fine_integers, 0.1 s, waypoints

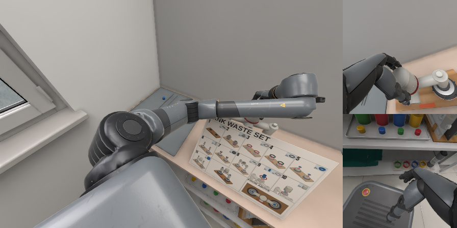R 190 -65 478, -37 37 -85, 90 -9 -43, 96, tips 17 -13 122, 29 106 123, 6 107 125, -18 107 121. L 680 140 1078, 1 -1 -100, -73 -68 0, 75, tips 17 -1 123, 28 -92 125, 6 -93 125, -13 -40 66. Base. Head 54 46. Camera 98 65 1465, 41 56 -72, 81 -59 0
19015,-6490,47796,-19842,-16639,610,9600,1690,-1274,12193,2906,10604,12346,560,10707,12459,-1798,10689,12105,68022,14022,107813,28789,-12543,181,7549,1652,-67,12340,2773,-9240,12493,560,-9292,12477,-1312,-4030,6631,0,0,0,9430,7998

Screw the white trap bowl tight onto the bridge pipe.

19049,-6498,47862,-19846,-16650,597,9600,1682,-1266,12195,2905,10594,12350,560,10697,12462,-1797,10676,12109,68094,14101,107798,28787,-12543,180,6674,1652,-667,12340,2773,-8840,12493,560,-8792,12477,-1320,-4030,6642,-1,2,-7,9404,7990
